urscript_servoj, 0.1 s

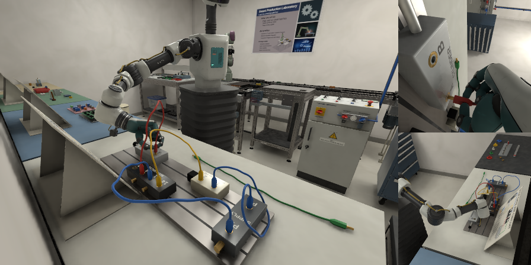R joints 1 67 72 131 -72 -155, 430 -490 73, 79 19 -58, -24 97 0, 2, tips 16 35 107, 18 58 109, 6 46 63, -10 43 56, -22 42 51. Torso joints 434. Base. Camera 1033 -639 385, -81 44 -38, 47 88 0
servoj([0.0174, 1.1713, 1.2571, 2.2827, -1.2578, -2.6978])
rq_move(251)
set_thumb([0.016, 0.035, 0.107])
set_index([0.018, 0.058, 0.109])
set_middle([0.006, 0.046, 0.063])
set_ring([-0.010, 0.043, 0.056])
set_little([-0.022, 0.042, 0.051])
set_torso([0.434])
set_base([0.000, 0.000, 0.0000])

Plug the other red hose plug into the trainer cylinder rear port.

servoj([0.0077, 1.1730, 1.2444, 2.2933, -1.2631, -2.7156])
rq_move(255)
set_thumb([0.020, 0.052, 0.096])
set_index([0.022, 0.039, 0.097])
set_ring([-0.011, 0.043, 0.056])
set_little([-0.022, 0.042, 0.050])
set_base([0.000, 0.000, -0.0004])
